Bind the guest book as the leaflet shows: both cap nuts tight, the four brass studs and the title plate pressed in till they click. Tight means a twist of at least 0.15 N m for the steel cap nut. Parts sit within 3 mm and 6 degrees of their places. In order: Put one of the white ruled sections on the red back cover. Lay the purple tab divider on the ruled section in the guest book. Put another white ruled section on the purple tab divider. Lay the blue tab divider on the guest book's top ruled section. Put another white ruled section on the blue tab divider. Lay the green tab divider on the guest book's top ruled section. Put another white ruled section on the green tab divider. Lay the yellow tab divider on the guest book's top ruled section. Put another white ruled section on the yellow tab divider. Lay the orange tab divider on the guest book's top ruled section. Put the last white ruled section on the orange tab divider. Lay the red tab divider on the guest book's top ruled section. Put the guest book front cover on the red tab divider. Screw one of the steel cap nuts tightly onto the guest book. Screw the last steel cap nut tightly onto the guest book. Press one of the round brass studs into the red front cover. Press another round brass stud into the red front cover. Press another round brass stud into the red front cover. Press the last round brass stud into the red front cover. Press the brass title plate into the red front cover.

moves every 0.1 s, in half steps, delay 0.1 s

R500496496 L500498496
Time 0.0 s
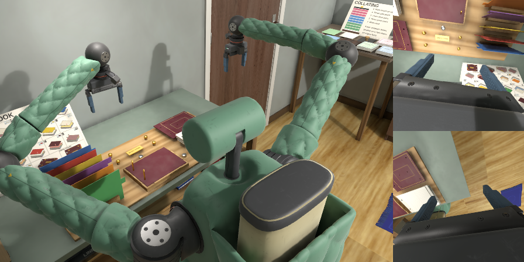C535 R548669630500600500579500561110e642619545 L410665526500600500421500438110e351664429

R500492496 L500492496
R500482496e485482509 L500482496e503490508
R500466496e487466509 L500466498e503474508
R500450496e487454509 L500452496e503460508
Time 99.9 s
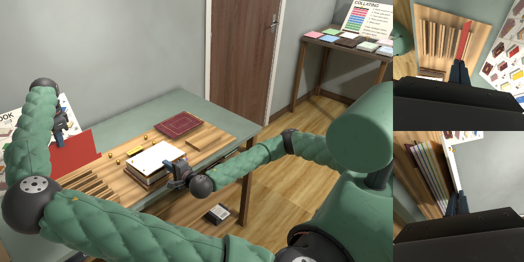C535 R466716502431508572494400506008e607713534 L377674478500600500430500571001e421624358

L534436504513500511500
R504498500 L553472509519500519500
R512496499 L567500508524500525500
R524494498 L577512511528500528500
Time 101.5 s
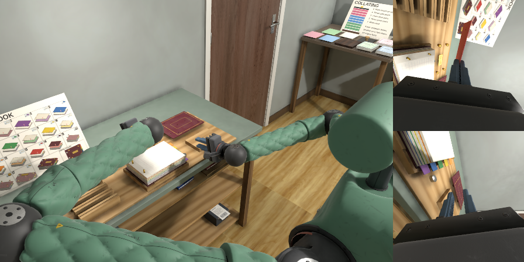C535 R501712534432524569483403517023e652695544 L433675486440553560463415538001e419622337

R481520609474500476500 L569542516528500526500
R477522608472500474500 L563562520526500524500
R477522610472500472500 L560580526524500523500
R479522606472500474500 L554588527524500523500e506584594
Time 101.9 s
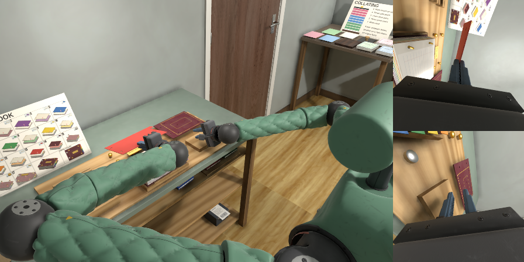C535 R497717557438547563467412534023e655686546 L447686490433529568480404521001e418632349

R478522600474500476500 L552590527524500523500e512584595
R478524590478500477500 L552588527524500523500e518590595
R480526561487500485500 L548582525519500519500e520584585
R484522535493500492500 L539568521515500515500e523570573
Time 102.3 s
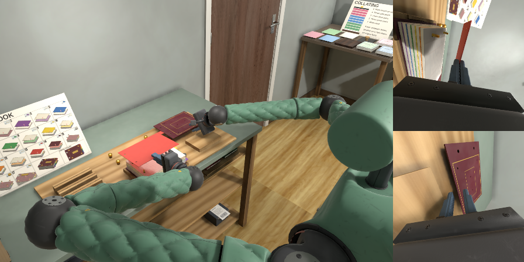C535 R493723577448566554453425547023e649679548 L458704496430507571495400505001e420649367

R493514510498500498500 L525546512e517550547
R498500502 L514524505e510528525
L504508500e505514512
R500496496
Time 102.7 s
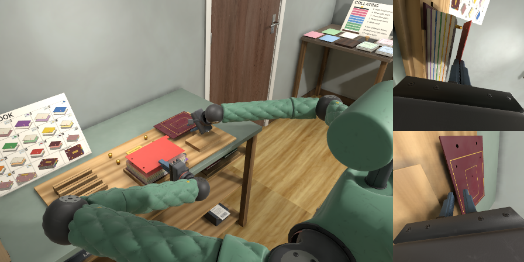C535 R491726580449568552452427549023e646679548 L462713499430500571500400500001e423658377

hold
hold
hold
hold
R498496496 L500498496
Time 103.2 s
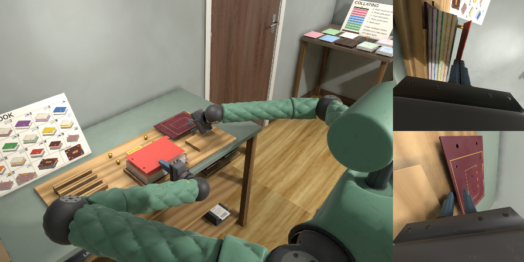C535 R491726580449568552452427549023e646680548 L462714499430501571500400501001e423659377

L498498496
R498496496
R500496496
hold
R500496498 L502496496502500502500
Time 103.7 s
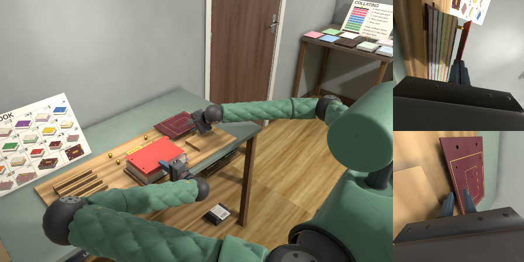C535 R491726580449568552452427549023e645680548 L462714499430501571500400501001e423659377

R494504502
R489512509 L500498498
R485518513 L500502498500500498500
R485516513 L500506498498500496500
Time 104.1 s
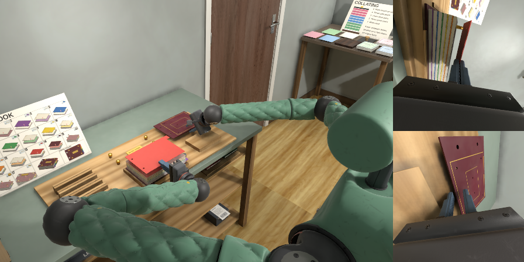C535 R489728582449568552452427549023e644681548 L462714499430500571500400500001e423659377

R488510507 L500506496493500492500
R494504504 L500504496491500493500
R496496500507500508500 L500502496494500494500
R496490500515500515500 L500500498498500496500
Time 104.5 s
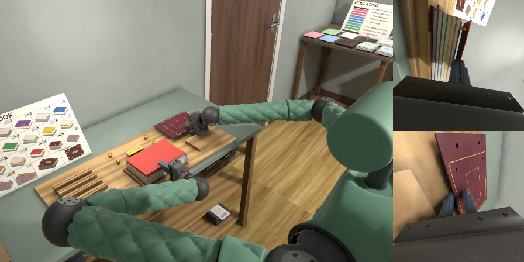C535 R487730584449568553453426548023e642682548 L462716499430506571496400505001e423659376

R498480500521500521500
R500468500526500524500e514526493
R500462500528500526500e513530491
R498462498528500526500e507530491
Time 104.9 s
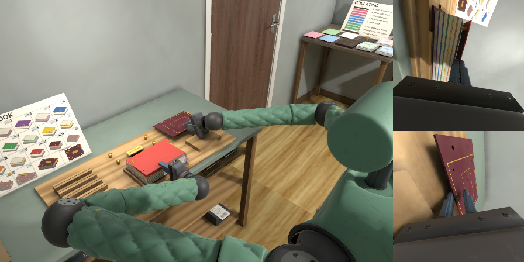C535 R487726584440551562465414536023e645686547 L462716499430508571494400505001e422659376

R496468498521500521500e501530492
R496472498515500515500
R498482500509500507500
R500492498
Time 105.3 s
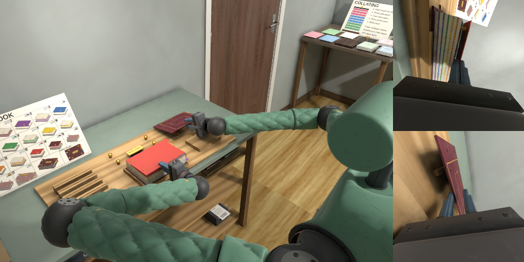C535 R486721584434534567477406524023e648691546 L462716499430508571494400505001e422659376

hold
hold
R500496498500500500478
hold
hold
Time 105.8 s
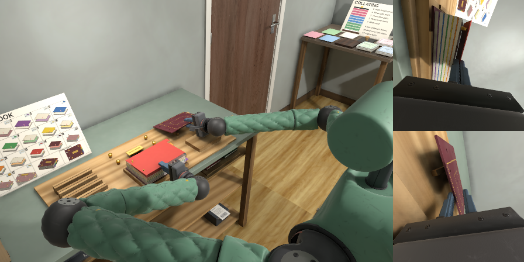C535 R486721584434533568477406523023e649691545 L462716499430508571494400505001e422659376

hold
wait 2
L500498498500500500514
L500498498500500500507
hold
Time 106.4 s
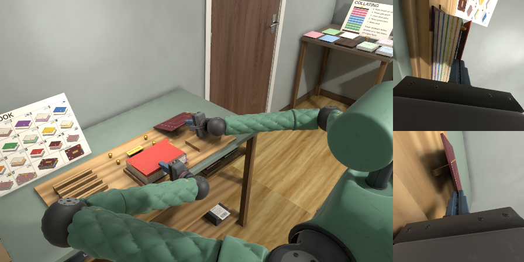C535 R486721584434533568477406523004e649691545 L462716499430508571494400505001e422659376

L502504496
R500496498
hold
hold
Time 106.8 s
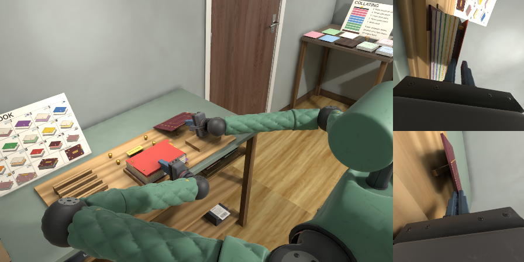C535 R486721584434533568477405523004e648691545 L462715499430507571495400505013e422659376

hold
L506496498
L516496497
L532496496e510504525
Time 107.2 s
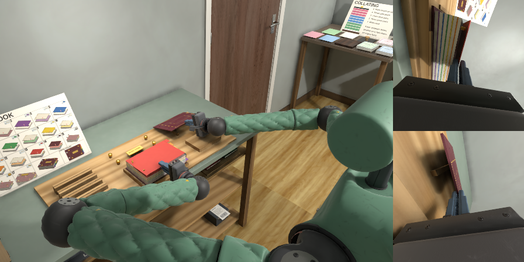C535 R486721584434533567477406523004e649691545 L462716499430507571495400505006e423659376

R502492496 L544494495
R505484488 L541486487498500498500
R509472477502500502500 L524474468491500493500
R513462455506500506500 L489456451485500485500e481464447
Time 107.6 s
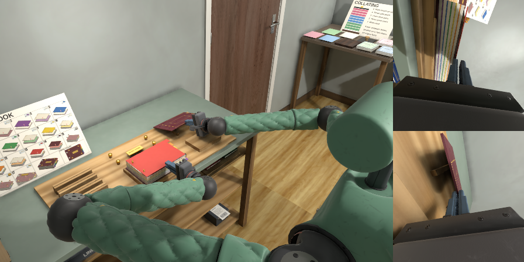C535 R486720584434533567477406524004e649691546 L470715498430508571494400506006e424660380

R518460431509500507500 L458444439478500477500e472442410
R520466409513500511500 L440436434474500474500e468432384
R521478394515500515500 L433436432470500472500e472432372
R525484384517500517500 L431438430470500470500e482436371
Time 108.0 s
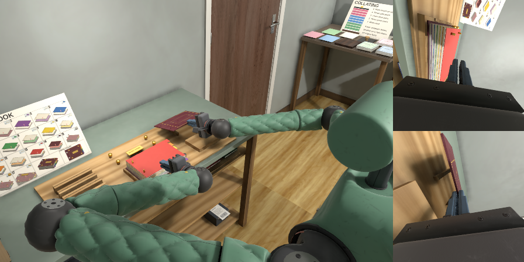C535 R490713571433526569481404519004e653692545 L463705487432528568480404520006e419649363

R525484384517500517500 L435444430470500470500e490440378
R521484384517500517500 L441456428470500472500e497450388
R511486385517500517500 L445474425470500472500e501462398
R491492390513500511500 L451490423470500472500e504476408
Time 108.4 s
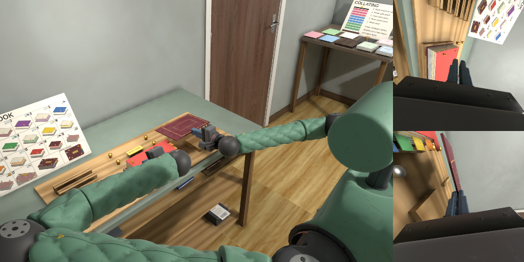C535 R495710548431510571493401507004e655699542 L450694473441555560462416539006e416635337

R465500392509500507500 L451494419470500470500e506482407
R445502399 L455494419470500470500e509488417
R433506400e391548483 L453494419470500470500e509492423
R432506404e388544479 L457494421470500472500e510496435
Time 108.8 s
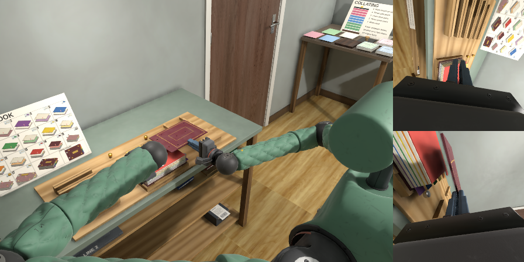C535 R489710527430502572498400501004e642709539 L440693456455577546447436555006e418631316

R432506406e388542473 L459492420470500472500e508498443
R436508414e396538469 L459490420470500472500e509502451
R441506424e408532468 L457488419470498470500e511504457
R456506445e432524474 L459490420470498472500e508504467
